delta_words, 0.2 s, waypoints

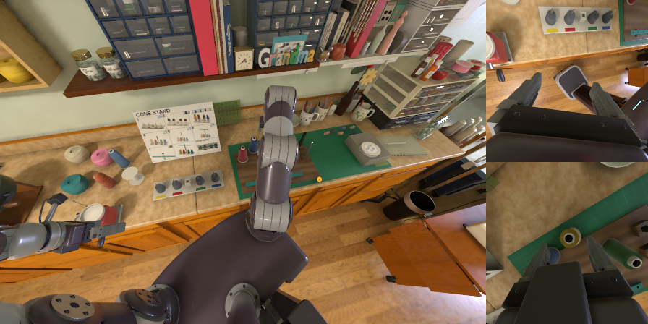R 142 692 686, 4 95 30, 99 0 -12, 74. L -434 548 119, 25 90 36, 97 -22 -12, 94. Base. Head -38 56. Camera 827, 0 83 56, 100 0 0

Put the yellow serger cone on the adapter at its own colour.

R right 1 down 6 away 3 tipaway 0 L right 0 tipaway 0 B500500500
